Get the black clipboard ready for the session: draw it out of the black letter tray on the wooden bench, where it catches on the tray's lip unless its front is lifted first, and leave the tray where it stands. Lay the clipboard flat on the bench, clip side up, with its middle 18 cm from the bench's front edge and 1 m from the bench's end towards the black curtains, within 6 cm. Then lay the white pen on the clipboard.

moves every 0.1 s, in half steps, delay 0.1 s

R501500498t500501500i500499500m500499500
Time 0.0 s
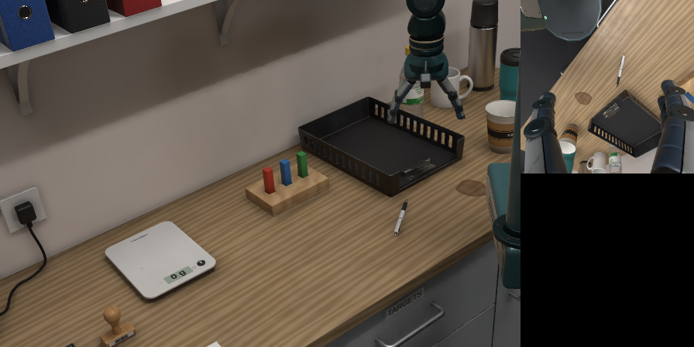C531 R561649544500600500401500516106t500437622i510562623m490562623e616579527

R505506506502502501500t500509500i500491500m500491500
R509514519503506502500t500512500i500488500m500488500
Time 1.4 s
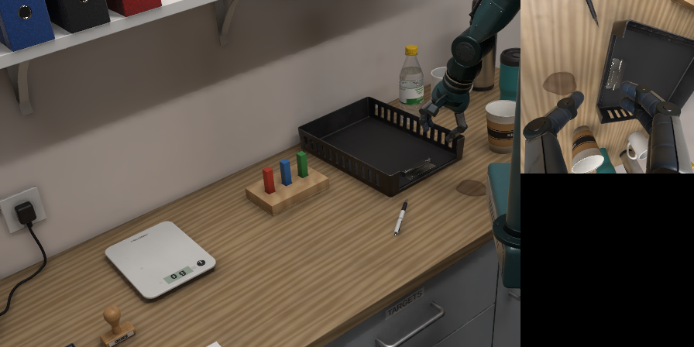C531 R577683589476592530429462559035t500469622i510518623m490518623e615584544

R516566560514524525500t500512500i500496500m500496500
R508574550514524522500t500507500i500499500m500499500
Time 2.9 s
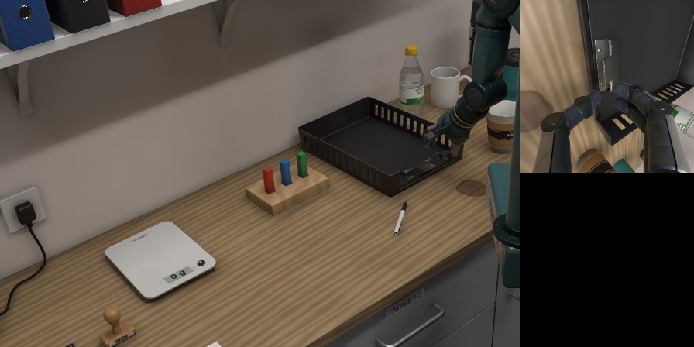C531 R579704603467582547452443567012t500486622i510513623m490513623e606601566

R499508502
R494520508
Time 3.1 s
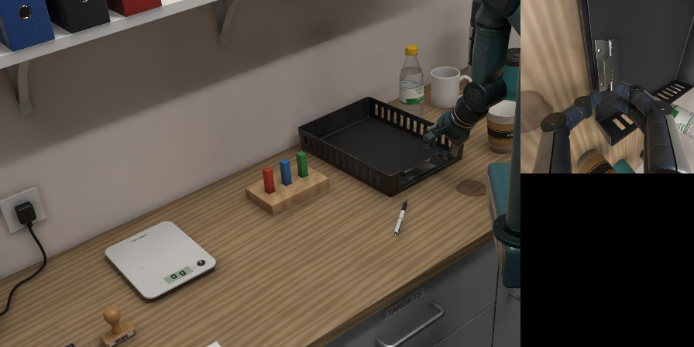C531 R579704603467582547452443567013t500486622i510513623m490513623e606601566

R488534513
R484544516
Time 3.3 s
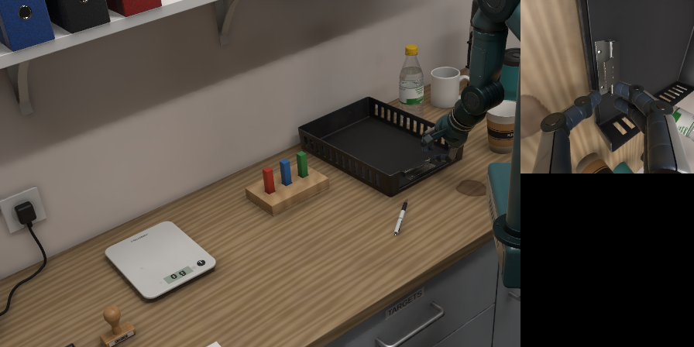C531 R578707605467582547452443567013t500486622i510513623m490513623e604603567

R484540518
R486528517
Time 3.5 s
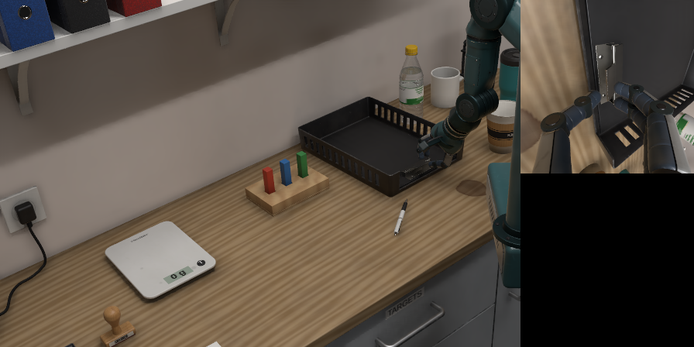C531 R576712607467582546452443567013t500486622i510513623m490513623e602608570

R488518513
R490512515
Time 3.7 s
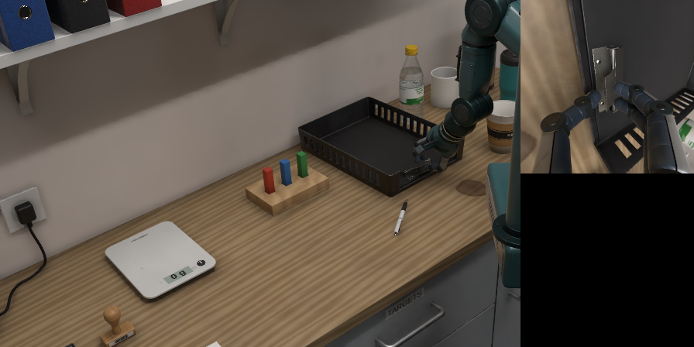C531 R574715609467582547452443567013t500486622i510513623m490513623e601612572

R490510515
R491508513t500504500i500496500m500496500
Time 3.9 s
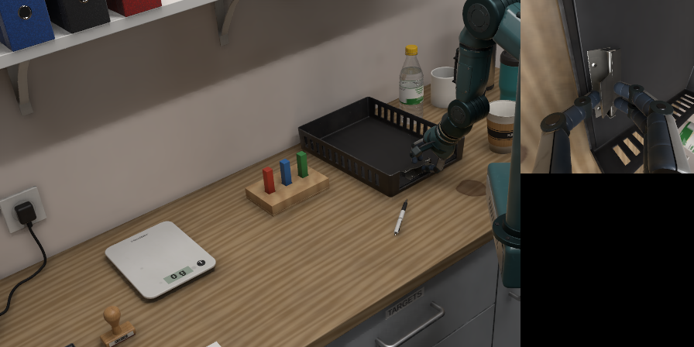C531 R573717611467582547452443567013t500486622i510513623m490513623e600613573

R494504508t500505500i500495500m500495500
R498502503t500505500i500495500m500495500
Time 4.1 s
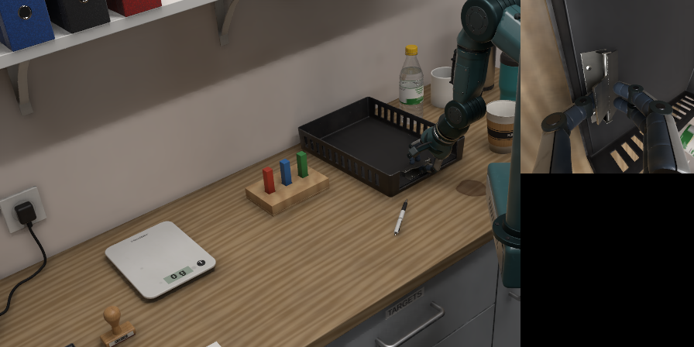C531 R572717613467582547452443567009t500488622i510512623m490512623e599615573

Rt500505500i500495500m500495500
Rt500499500i500495500m500495500
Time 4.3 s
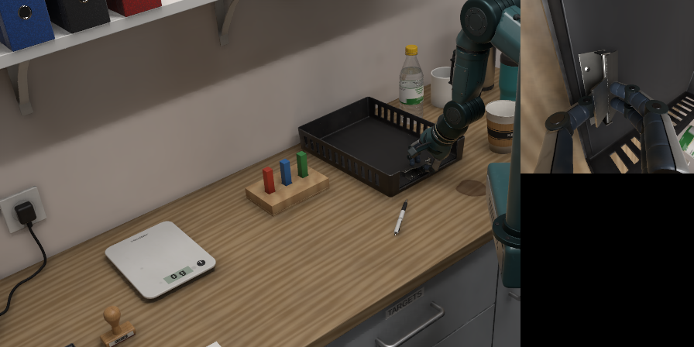C531 R572718613467582546452443567004t500490622i510509623m490509623e599616574

Rt500499500i500495500m500495500
Rt500513494i500491496m500491496
R502496497t500525485i500483490m500484490
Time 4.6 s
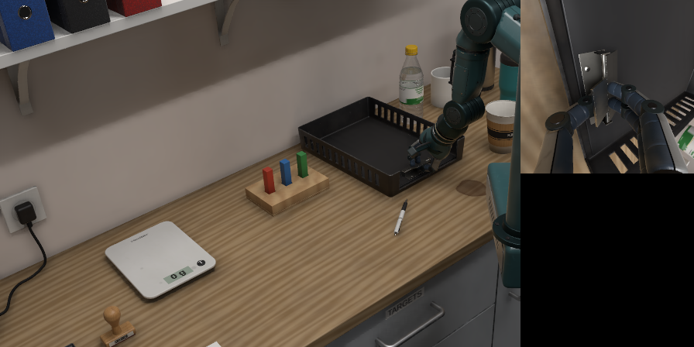C531 R572718613467582547452443566002t500490623i510506624m490506624e599616574

R502484497t500532477i500477485m500477485
R502468497
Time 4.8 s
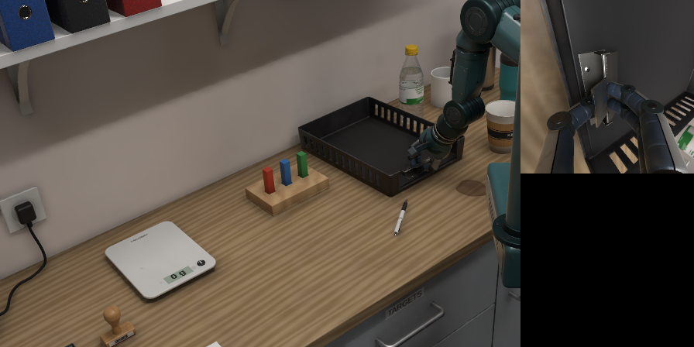C531 R572717613467582547452443566000t500493622i510505623m490505623e599615574

R503454495504500505500
R503442495507500507500t500529479m500477486
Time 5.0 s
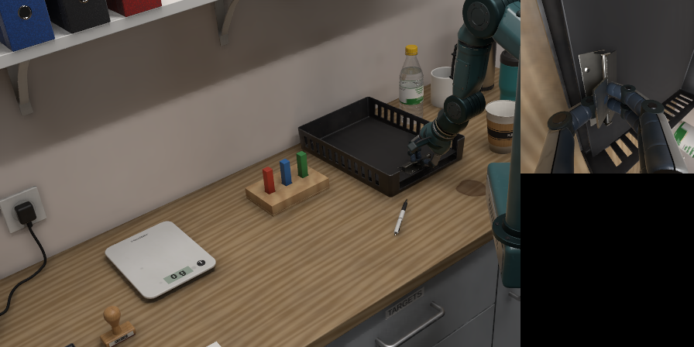C531 R572713613466581547453442566000t500494621i510505623m490505622e600613572

R505430493513500509500
R506424492516500512500
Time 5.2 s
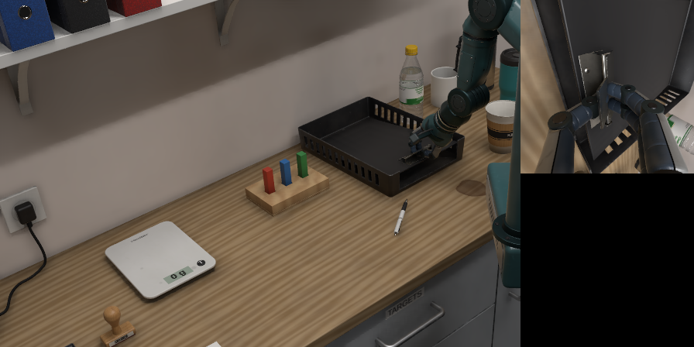C531 R572706613463578550455438564000t500495621i510505623m490505623e602608570

R510422485515500510500
R515420479513500509500t500526481i500476485m500476485
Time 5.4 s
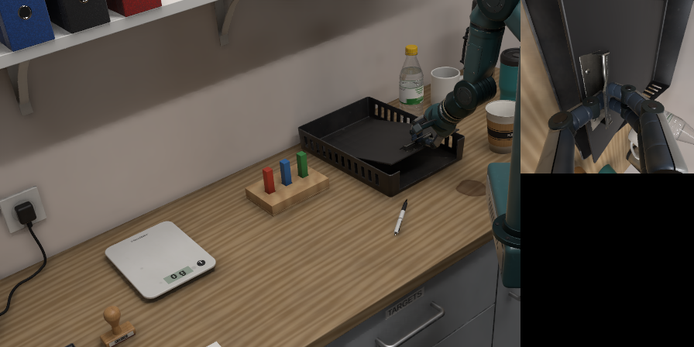C531 R572698612460573555457432560000t500496620i510506623m490506623e604603567

R523422472511500508500
R527422465510500507500e549450442
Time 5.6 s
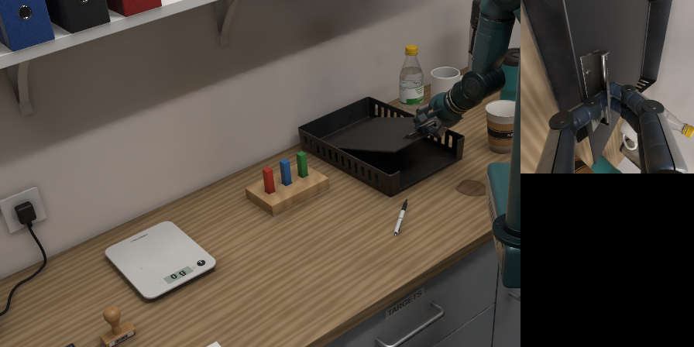C531 R574689609458570558459428557000t500497620i510506623m490506623e608597562

R530424462508500506500e562456434
R530428462507500505500e565462433
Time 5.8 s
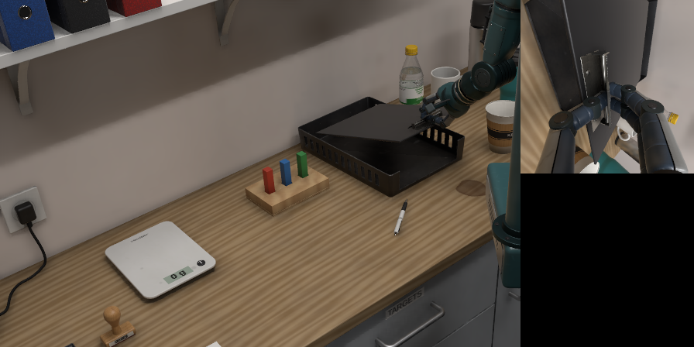C531 R577681605457567560461426555000t500497620i510506623m490506623e613591555

R523444467504500505500e553474447
R516462477e537486462
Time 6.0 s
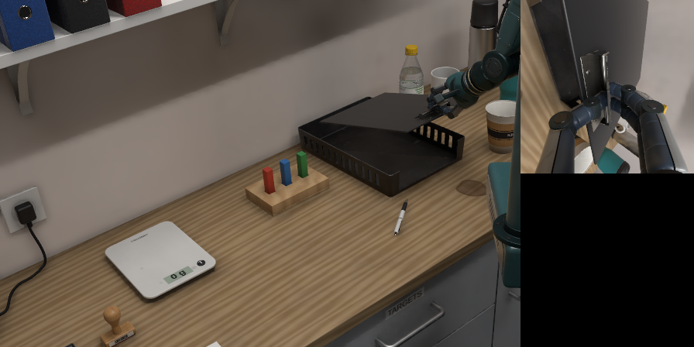C531 R580674601456566561462425554000t500497620i510506623m490506623e620586548

R507480490503500502500e518494481
hold
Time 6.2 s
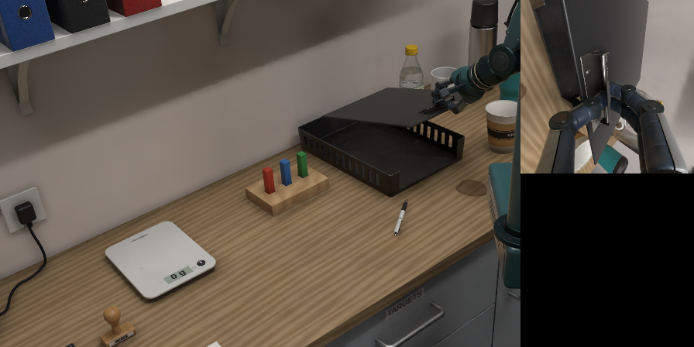C531 R582671600456565561462424553000t500497620i510506623m490506623e625584543

hold
R502496497
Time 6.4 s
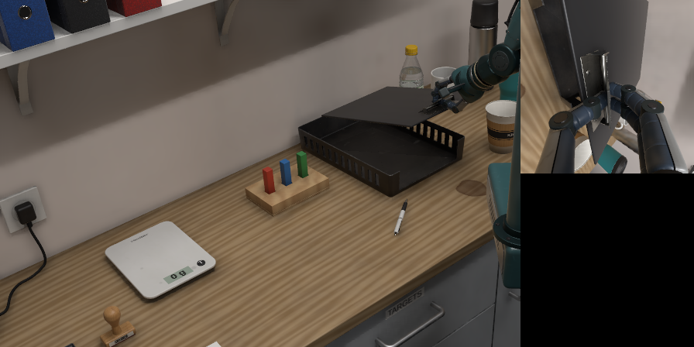C531 R581671600456565562462424553000t500497620i510506623m490506623e625584542

R501496496
R488496489
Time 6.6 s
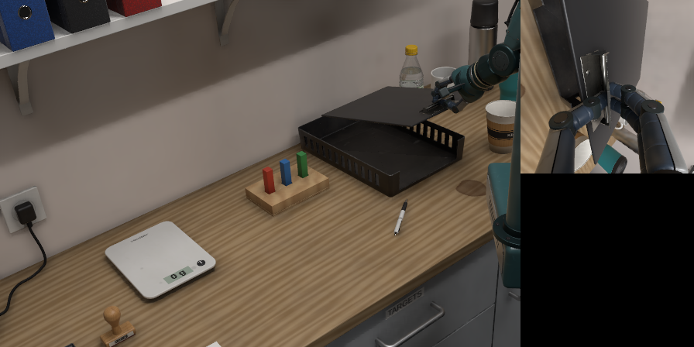C531 R581670600456565562463424553000t500497620i510506623m490506623e625584542

R472496480503500502500e487502493
R449494468e477504488
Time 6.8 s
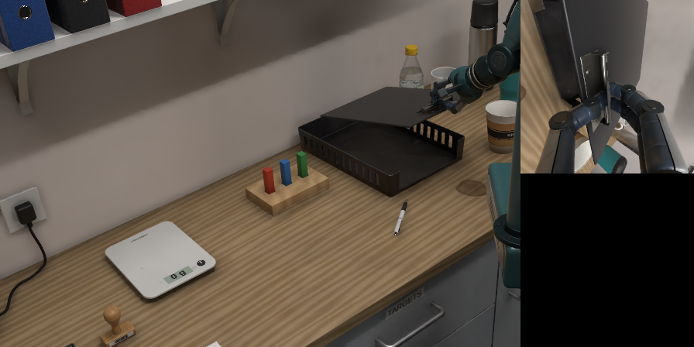C531 R579670598456565562463424553000t500497620i510506623m490506623e624584542

R431492456e466504483
R417492448e458504480
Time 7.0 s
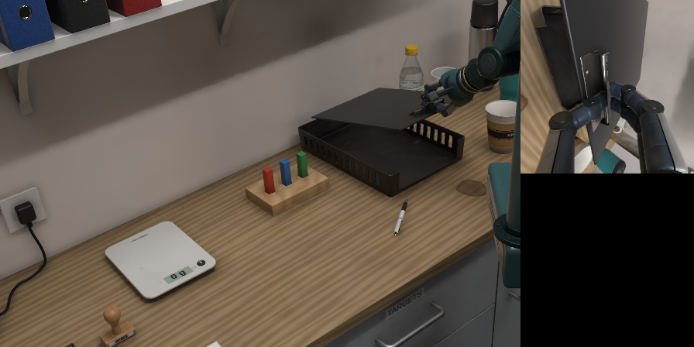C531 R573670595456564562463423553000t500497620i510506623m490506623e622584541

R415492444e451504480
R417492438e447502477
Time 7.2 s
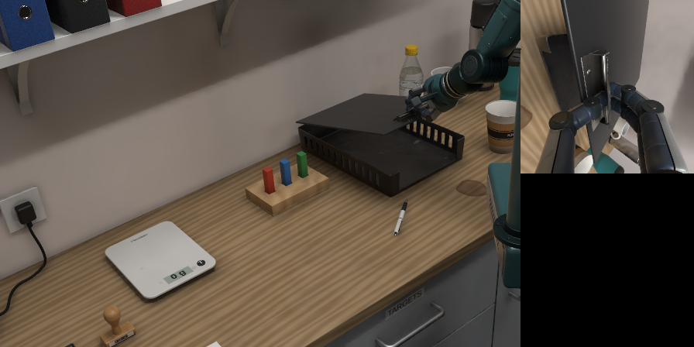C531 R563669589456564562463423552000t500497620i510506623m490506623e617585539

R421494431
R427496426
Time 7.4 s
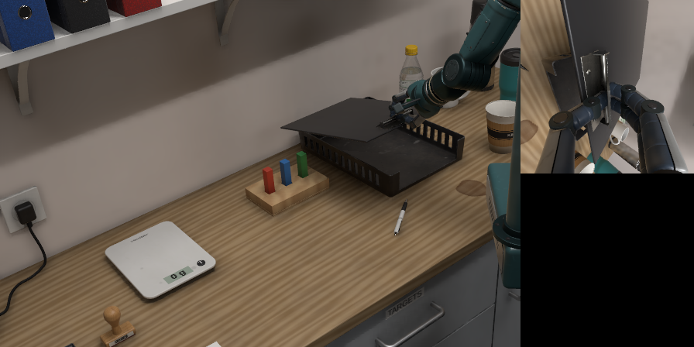C531 R554669583456564562463423553000t500497620i510506623m490506623e612585536

R434498421
R441500414
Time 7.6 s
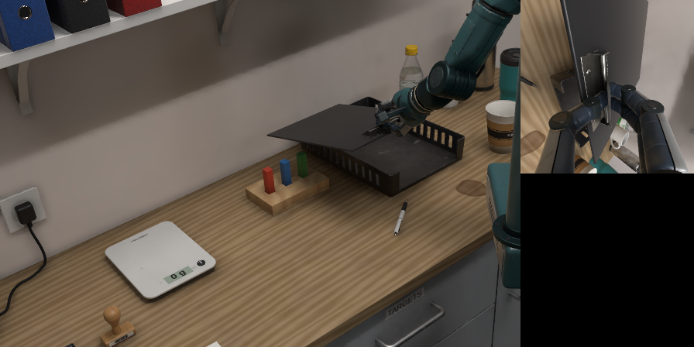C531 R545669575456564562463424553000t500497620i510506623m490506623e605585533

R447500408
R456502407
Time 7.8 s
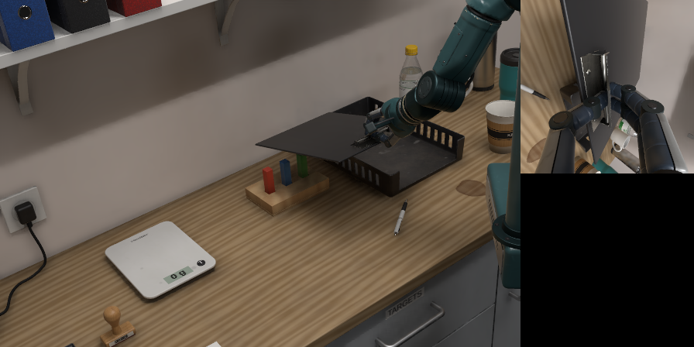C531 R539669565456564562463424553000t500497620i510506623m490506623e599585529

R463504404502498501500
R469504399
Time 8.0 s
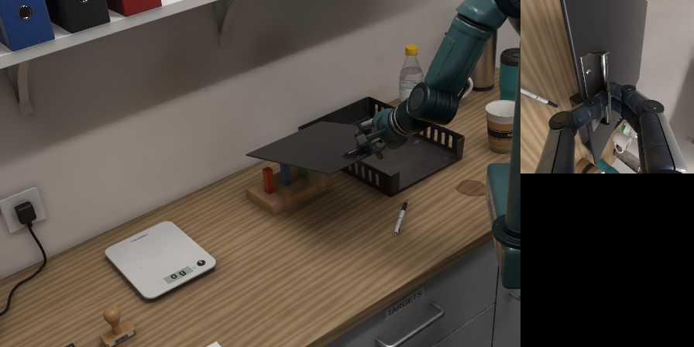C531 R534670555455564562463423552000t500497620i510506623m490506623e593586525

R474506398
R474506398
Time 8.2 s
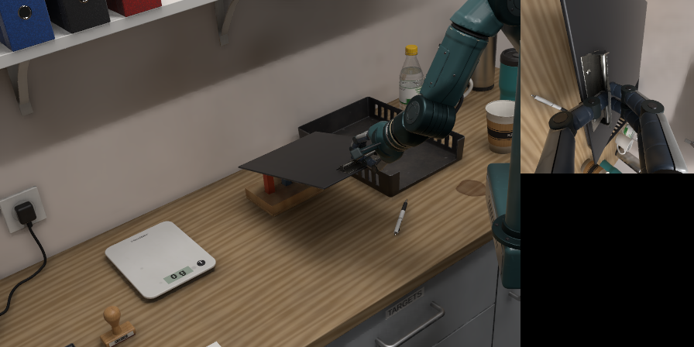C531 R530671544455564562462423552000t500497620i510506623m490506623e589586519

R476508399
R478516403
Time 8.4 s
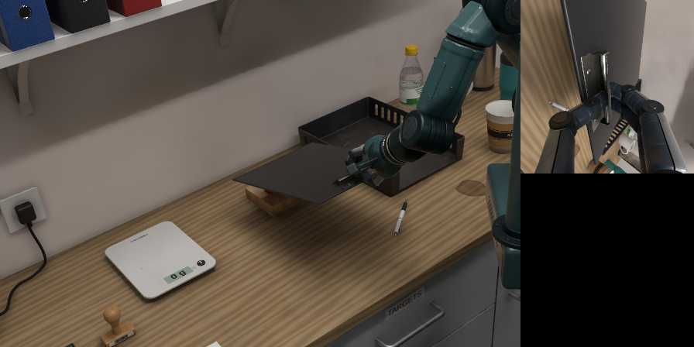C531 R527672533455564562462423552000t500497620i510506623m490506623e584587513

R480528414498500499500
R486550444495500497500
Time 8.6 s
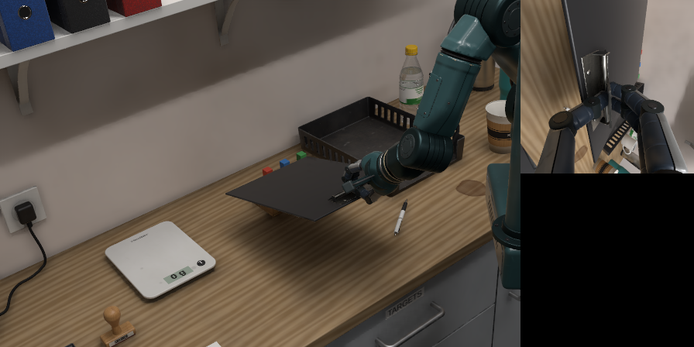C531 R524674522455565562462424552000t500497620i510506623m490506623e580589506

R494568471493500495500
R503572490492500497500
